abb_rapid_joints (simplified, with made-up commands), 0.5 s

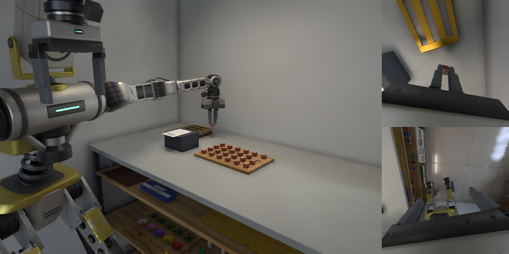R joints 151 36 -108 104 -39 99 -116, 313 -135 336, 0 0 -100, 0 -100 0, 110. L joints 120 94 -109 49 -98 97 89, 244 735 85, 0 -1 -100, 72 69 0, 15. Torso joints 293. Base. Camera 724 -477 396, -43 87 -25, 89 45 0
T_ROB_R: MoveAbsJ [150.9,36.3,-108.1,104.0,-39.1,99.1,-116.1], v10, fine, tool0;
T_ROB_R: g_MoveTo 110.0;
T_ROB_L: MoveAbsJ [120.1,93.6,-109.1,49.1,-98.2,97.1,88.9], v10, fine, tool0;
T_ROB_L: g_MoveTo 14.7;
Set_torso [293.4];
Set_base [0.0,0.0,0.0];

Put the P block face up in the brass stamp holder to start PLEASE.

T_ROB_L: MoveAbsJ [117.5,90.3,-107.0,29.3,-99.6,94.9,101.5], v200, fine, tool0;
T_ROB_L: g_MoveTo 0.0;
